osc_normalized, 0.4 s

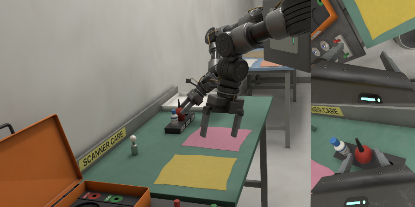R 479 -411 82, 77 -5 -63, -5 -100 1, 63. L 526 310 211, 26 0 -97, -93 -26 -25, 110. Base. Camera 874 1342 625, -14 -95 -27, -98 18 -10

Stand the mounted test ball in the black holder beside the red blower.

[-0.076, 0.053, 0.407, 0.001, 0.002, 0.044, -0.14, 0.000, 0.000, 0.000, 0.000, 0.000, 0.000, -1.00, 0.000, 0.000, 0.000]
